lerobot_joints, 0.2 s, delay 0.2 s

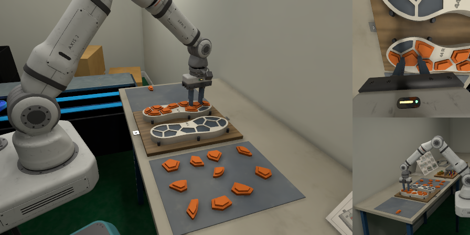R joints 4 34 97 0 49 -82, 618 -36 44, 0 1 -100, -98 21 0, 33. Torso joints 464. Base. Camera 27 -656 456, 54 68 -50, 79 -61 2
{"j1.pos": 3.9, "j2.pos": 33.8, "j3.pos": 97.1, "j4.pos": 0.4, "j5.pos": 49.2, "j6.pos": -82.2, "grip.pos": 30, "t1.pos": 463.6, "forward.pos": 0.0, "left.pos": 0.0, "turn_left.pos": 0.0}

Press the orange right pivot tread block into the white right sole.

{"j1.pos": 4.0, "j2.pos": 34.0, "j3.pos": 96.8, "j4.pos": 0.4, "j5.pos": 49.3, "j6.pos": -82.3, "grip.pos": 44, "t1.pos": 464.5, "forward.pos": 0.0, "left.pos": 0.0, "turn_left.pos": 0.0}
